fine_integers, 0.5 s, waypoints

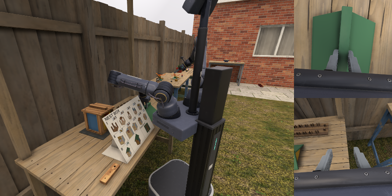R 516 -432 368, 70 33 -64, 43 -90 0, 50. L 446 51 99, 13 -28 -95, -90 -44 0, 22. Base. Camera -519 787 641, 74 -58 -35, -62 -79 0
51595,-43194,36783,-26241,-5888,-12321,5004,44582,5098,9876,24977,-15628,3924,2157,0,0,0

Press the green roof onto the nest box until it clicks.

51598,-43180,36786,-26242,-5889,-12322,5004,47309,6109,17297,26293,-13727,4088,0,-6,2,-4
